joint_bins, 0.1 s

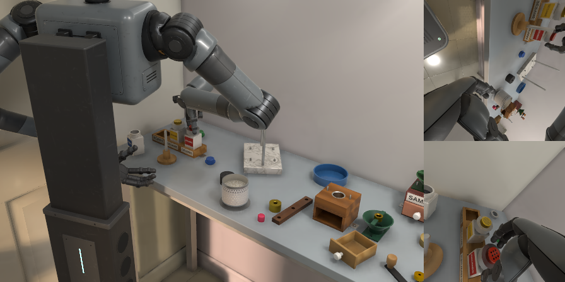R joints 13 47 -56 118 14 -53 40, 459 -87 111, -1 0 -100, 86 51 -1, 54, tips 16 10 123, 27 81 125, 6 80 125, -14 42 56. L joints -57 30 -41 123 96 -31 42, 99 -67 143, 20 -91 35, -35 27 90, 96, tips 17 13 122, 29 -106 123, 6 -107 125, -18 -107 121. Torso joints 866. Base. Camera -967 -681 818, 84 30 -45, 34 -94 0

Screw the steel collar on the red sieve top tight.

140 137 120 127 155 141 100 145 128 128 128 128 128 128 128 129 128 128 128 130 128 128 128 128 128 128 127 255 128 128 128 128 128 128 128 128 128 128 128 128 128 128 128 128
